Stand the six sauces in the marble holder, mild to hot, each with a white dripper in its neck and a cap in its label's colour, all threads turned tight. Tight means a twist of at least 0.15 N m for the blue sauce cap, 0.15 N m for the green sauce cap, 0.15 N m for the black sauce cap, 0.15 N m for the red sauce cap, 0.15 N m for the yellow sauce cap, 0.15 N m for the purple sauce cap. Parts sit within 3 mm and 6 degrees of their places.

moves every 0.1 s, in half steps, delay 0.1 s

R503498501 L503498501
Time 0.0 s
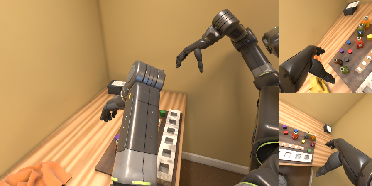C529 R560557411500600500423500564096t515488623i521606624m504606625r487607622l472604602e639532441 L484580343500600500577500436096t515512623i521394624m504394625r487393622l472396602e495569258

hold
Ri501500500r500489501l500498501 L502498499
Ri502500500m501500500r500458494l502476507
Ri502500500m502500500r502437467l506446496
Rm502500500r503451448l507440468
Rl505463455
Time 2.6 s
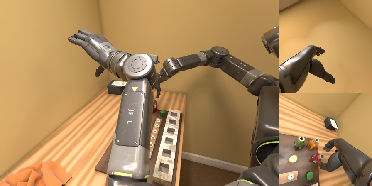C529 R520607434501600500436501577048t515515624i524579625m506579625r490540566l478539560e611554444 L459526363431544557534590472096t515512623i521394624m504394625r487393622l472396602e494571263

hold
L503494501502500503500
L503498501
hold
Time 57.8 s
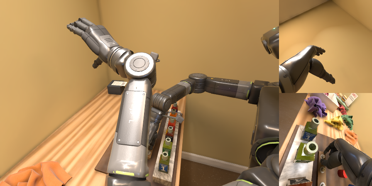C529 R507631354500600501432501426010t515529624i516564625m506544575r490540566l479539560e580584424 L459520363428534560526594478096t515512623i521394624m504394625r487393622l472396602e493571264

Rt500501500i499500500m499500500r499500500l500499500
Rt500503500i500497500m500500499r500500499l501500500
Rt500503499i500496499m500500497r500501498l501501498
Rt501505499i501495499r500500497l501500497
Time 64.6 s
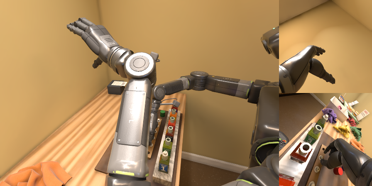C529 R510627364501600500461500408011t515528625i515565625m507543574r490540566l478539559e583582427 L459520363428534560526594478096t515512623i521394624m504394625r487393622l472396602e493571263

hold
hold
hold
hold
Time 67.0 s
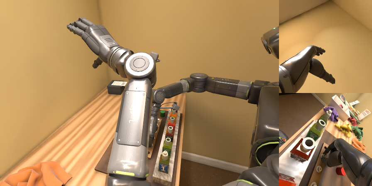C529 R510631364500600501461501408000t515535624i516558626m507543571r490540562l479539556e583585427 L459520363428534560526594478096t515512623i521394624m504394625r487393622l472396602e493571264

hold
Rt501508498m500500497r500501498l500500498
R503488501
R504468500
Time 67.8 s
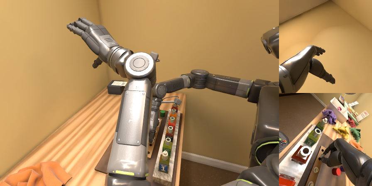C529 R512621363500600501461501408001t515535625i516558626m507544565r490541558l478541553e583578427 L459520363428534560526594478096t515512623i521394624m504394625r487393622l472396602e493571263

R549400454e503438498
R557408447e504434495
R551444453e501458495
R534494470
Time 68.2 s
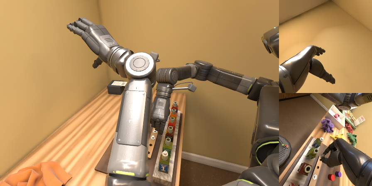C529 R521600353500600501461501408001t515535625i516558626m507545565r490542558l478541553e585565428 L459520363428534560526594478096t515512623i521394624m504394625r487393622l472396602e493571263

R517518485499500498500
R509516495
R505506497
hold
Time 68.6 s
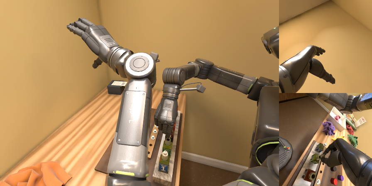C529 R526601349501600501461501408001t515535625i516558626m507545565r490542558l478541553e585565428 L459520363428534560526594478096t515512623i521394624m504394625r487393622l472396602e493571264

R504500500
hold
hold
hold
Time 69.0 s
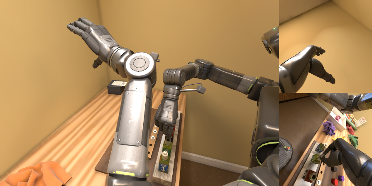C529 R526602349501600501461501408001t515535625i516558626m507545565r490542558l478541553e585565428 L459520363428534560526594478096t515512623i521394624m504394625r487393622l472396602e493571263

hold
hold
R500500500
R500502500
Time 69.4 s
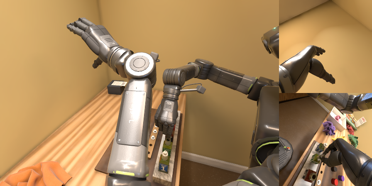C529 R526602349501600501461501408001t515535625i516558626m507545565r490542558l478541553e585565428 L459520363428534560526594478096t515512623i521394624m504394625r487393622l472396602e493571263

R501508502
R503514501
R503516501
R503514501
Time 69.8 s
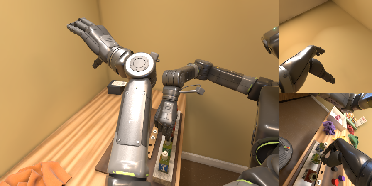C529 R526604349501600501461501408001t515535625i516558626m507545565r490542558l478541553e585566428 L459520363428534560526594478096t515512623i521394624m504394625r487393622l472396602e493571263

R503510501
hold
R503500501
Rt502509498i501492498r500501499
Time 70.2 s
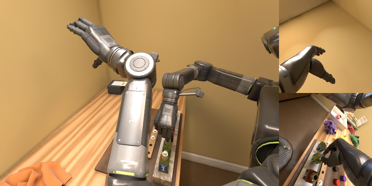C529 R526606349501600501461501408001t515535625i516558626m507545565r490542558l478541553e585568428 L459520363428534560526594478096t515512623i521394624m504394625r487393622l472396602e493571263

hold
hold
hold
Rt501504499i501496499
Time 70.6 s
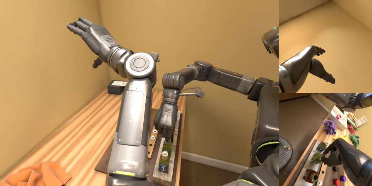C529 R526606349500600501461501408001t515535625i516558626m507545565r490542557l478541552e585568428 L459520363428534560526594478096t515512623i521394624m504394625r487393622l472396602e493571263

Rt500499500i500499500
Ri500501500
Rt500499500i500502500
Rt500498500i499503500
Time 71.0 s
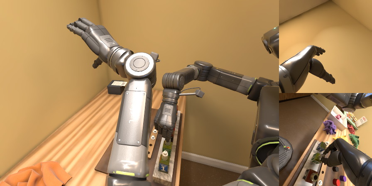C529 R526606349500600501461501408002t515534625i516559626m507545565r490542557l478541552e585568428 L459520363428534560526594478096t515512623i521394624m504394625r487393622l472396602e493571263

Rt500497500i499503500
Rt500493499i499507499m500499503r500500502l500499502
Rt500495499i499507499m500498504r500500504l500499504
Rt500497500i500504500m500498505r500499503l500499503
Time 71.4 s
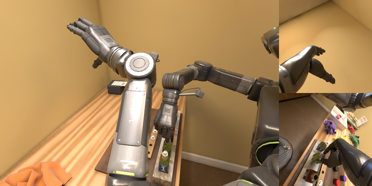C529 R526606349501600501461501408008t515530625i515563626m507544565r490542558l478540553e585568428 L459520363428534560526594478096t515512623i521394624m504394625r487393622l472396602e493571264

Ri500501500m500498504r500500502
R502496499t500501500i500499500m500500502r500500502l501500502
R502494499i500498500m500500502r500500502
R501480502r500500502
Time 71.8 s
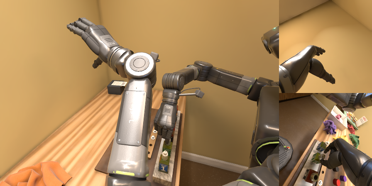C529 R526606349501600501461501408012t515527625i515567625m507542570r490542561l478539556e585568428 L459520363428534560526594478096t515512623i521394624m504394625r487393622l472396602e493571264

R501458506500502500500m499500502r500500502l500500502
R492462528500510500500
R474490562500520500500m500501501e521492520
R463526586500526500500m500501501r500499501
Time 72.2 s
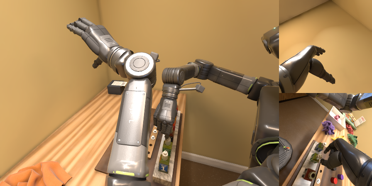C529 R525600351501600501459501409010t515528624i515566626m506542572r490542564l478539559e585565428 L459520363428534560526594478096t515512623i521394624m504394625r487393622l472396602e493571263

R462558588500528500500m500501501
R469582580500526500500m500501501r500499501
R473592568501522502500m500501501r500499501
R481586549501516502500e512540512
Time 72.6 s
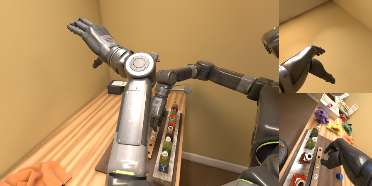C529 R517611368501600500442501418010t515528624i515566626m506543573r490541565l478539559e591571434 L459520363428534560526594478096t515512623i521394624m504394625r487393622l472396602e493571264

R491568524
R500542507
R503520501
R503506501
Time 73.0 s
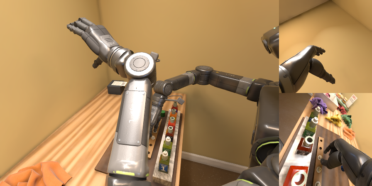C529 R514626375501600500437501423011t515528624i515565626m506543574r490540566l478539559e593578436 L459520363428534560526594478096t515512623i521394624m504394625r487393622l472396602e493571263

hold
R503498501500502500500
hold
hold
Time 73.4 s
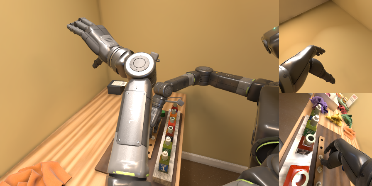C529 R514627375501600501436501423011t515528624i515565626m506543574r490540566l478539559e593579436 L459520363428534560526594478096t515512623i521394624m504394625r487393622l472396602e493571263

hold
R504506500
R504516500
R504518500
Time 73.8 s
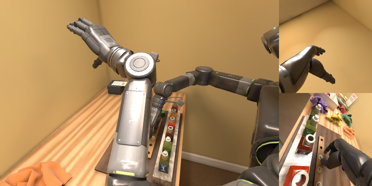C529 R514628375501600501436501423011t515528624i515565626m506543574r490540566l478539559e593579436 L459520363428534560526594478096t515512623i521394624m504394625r487393622l472396602e493571263

R502514499t500502500i500497500
R502510499t500503499i500496499
Rt501507498i501493498m500500497r500500497l501500498
R503500501t500501500i500499500m500500501r500500501l501500500
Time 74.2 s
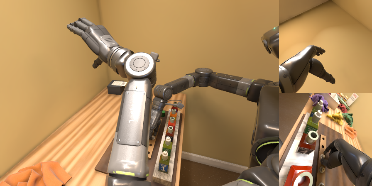C529 R514631375501600501436501423008t515530624i515563625m506543574r490540566l478539559e593581436 L459520363428534560526594478096t515512623i521394624m504394625r487393622l472396602e493571263

Rt500502500i500497500m500500499r500500499l501500500
Rt499497501i499502501m500500502r500500501l500500502
Rt499502501i500497501r500500501
Rt499503501i500497501r500500501
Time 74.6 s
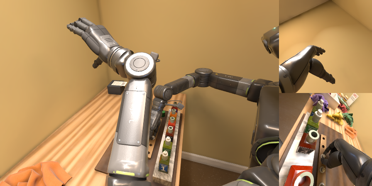C529 R514632375501600501436501423004t515532624i516560625m506543573r490540565l479539559e593581436 L459520363428534560526594478096t515512623i521394624m504394625r487393622l472396602e493571263

Rt500505500i501495500
Ri501493500
Rt501504499i501494499l500500499
Rt501509497i501491496m500500497r500500497l500500498
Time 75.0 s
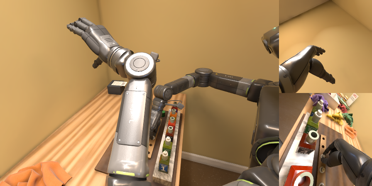C529 R514631375501600501436501423001t515534625i516558627m506543574r490540566l479539560e593581436 L459520363428534560526594478096t515512623i521394624m504394625r487393622l472396602e493571263

Rl501500497
Rm500500497r500500497
Rt501508498m500500497r500500497l501500498
Rm500500497r500500497l500500498
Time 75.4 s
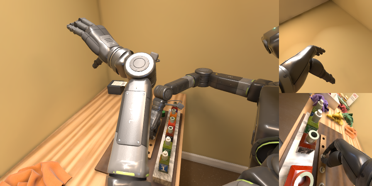C529 R514631375501600501436501423001t515535624i516557626m506543572r490540563l479539557e593581436 L459520363428534560526594478096t515512623i521394624m504394625r487393622l472396602e493571263

hold
Rm500500497r500501497l500500498
R504488500
R504468500m500500497l500501498
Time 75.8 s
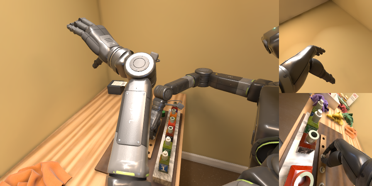C529 R514631375501600501436501423001t515535624i516557626m507544569r490540561l479540555e593581436 L459520363428534560526594478096t515512623i521394624m504394625r487393622l472396602e493571263

R511440496
R523416488m500501498r500501499e505452504
R535402481e510440505
R545396478e512438504
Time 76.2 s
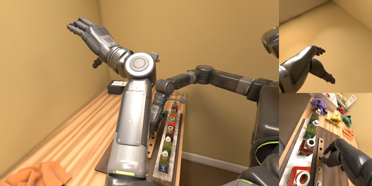C529 R516621374501600501436501423001t515535624i516557626m507544565r490541558l478540553e594575437 L459520363428534560526594478096t515512623i521394624m504394625r487393622l472396602e493571263

R556400473e518440506
R565410468
R557442470
R540488481
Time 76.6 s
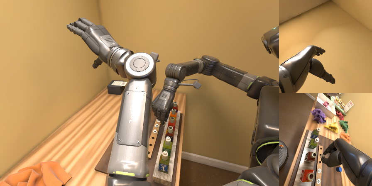C529 R527601368500600501436501423001t515535624i516557626m507545565r490542558l478541553e598563439 L459520363428534560526594478096t515512623i521394624m504394625r487393622l472396602e493571263

R520518490
R508518498
R504508500
hold
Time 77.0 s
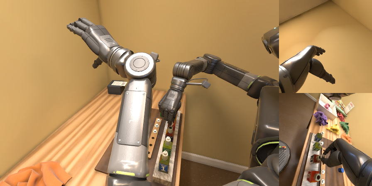C529 R532601365501600501436501423001t515535624i516557626m507545565r490542558l478541553e600562440 L459520363428534560526594478096t515512623i521394624m504394625r487393622l472396602e493571263

R504500500
hold
hold
hold
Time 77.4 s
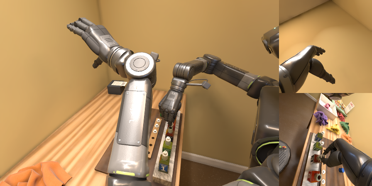C529 R532601365501600501436501423001t515535624i516557626m507545565r490542558l478541553e600563440 L459520363428534560526594478096t515512623i521394624m504394625r487393622l472396602e493571263

hold
hold
R502500499
R499504498
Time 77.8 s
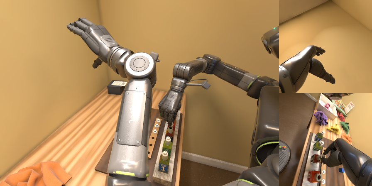C529 R532601365501600501436501423001t515535624i516557626m507545565r490542558l478541553e600563440 L459520363428534560526594478096t515512623i521394624m504394625r487393622l472396602e493571263

R500510500
R503514501
R503514501
R503514501
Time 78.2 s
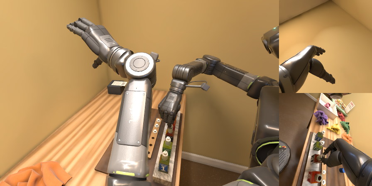C529 R532604365501600501436501423001t515535624i516557626m507545565r490542558l478541553e600564440 L459520363428534560526594478096t515512623i521394624m504394625r487393622l472396602e493571263

R502510499
R502506499
hold
hold
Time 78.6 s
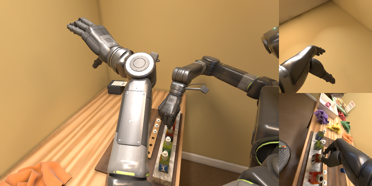C529 R532606365501600501436501423001t515535624i516557626m507545565r490542558l478541553e599565440 L459520363428534560526594478096t515512623i521394624m504394625r487393622l472396602e493571263

Rt501504499i501496499
Rt500501500i500501500
Rt500499500
Rt500498500i500502500
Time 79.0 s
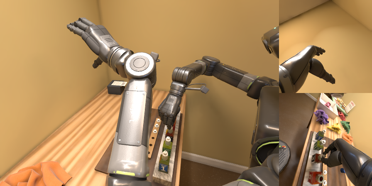C529 R532606365501600501436501423002t515534625i516558626m507545565r490542558l478541553e599565440 L459520363428534560526594478096t515512623i521394624m504394625r487393622l472396602e493571263

Rt500498500i500502500
Rt500497500i499503500
R504498500t500494500i499508500m500500502r500500502l500500502
Rt500494500i498508500r500498503l500500503
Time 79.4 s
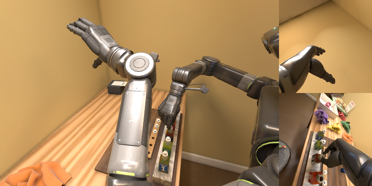C529 R531606365501600501436501423005t515532625i516559625m507545565r490542558l478541553e599565440 L459520363428534560526594478096t515512623i521394624m504394625r487393622l472396602e493571263

Rt500498500i499505500m500498505r500499506l500500503
Ri500501500m500499504l500500503
R503496501i500499500
R503494501m500500502r500500502
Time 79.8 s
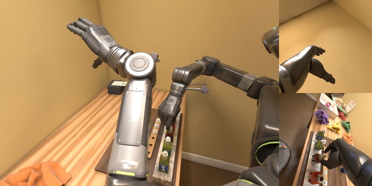C529 R532606365501600501436501423012t515527625i515567626m507543569r490540563l478540557e599565440 L459520363428534560526594478096t515512623i521394624m504394625r487393622l472396602e493571263

R498484508500502500500m500500502r500500502l500500501
R489466521500508500500i500499500m499500502
R471478545500518500500m499500502l501499502e508484502
R451516574500530500500m500500502e511502507
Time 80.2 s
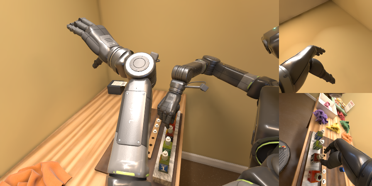C529 R530603367501600501434501425012t515528625i515566626m507543571r490540566l478540558e600564440 L459520363428534560526594478096t515512623i521394624m504394625r487393622l472396602e493571263

R444562585500534500500m500500502e512530512
R452594576500530500500e506548510
R468600552500520500500e502550508
R486586523501510502500e500544504
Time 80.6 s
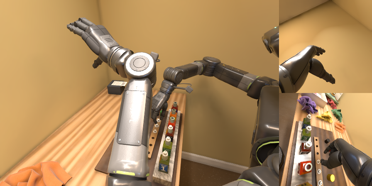C529 R520613382502600500420501440011t515528625i515566626m506543574r490540566l479539560e602568442 L459520363428534560526594478096t515512623i521394624m504394625r487393622l472396602e493571263

R499556505e501528502
R503526498
hold
R502502499
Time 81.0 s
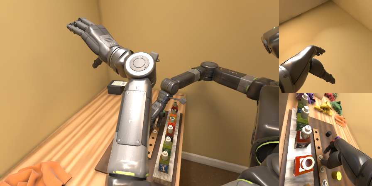C529 R518627385501600500417501444011t515528625i515566626m506543574r490540566l479539560e602574442 L459520363428534560526594478096t515512623i521394624m504394625r487393622l472396602e493571263

hold
hold
hold
hold
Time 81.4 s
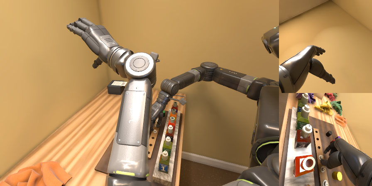C529 R518627385501600500417501444011t515528625i515566626m506543574r490540566l479539560e602575442 L459520363428534560526594478096t515512623i521394624m504394625r487393622l472396602e493571263

R503506501
R505516501
R505520501
R503514501498500501500t500504500i500497500
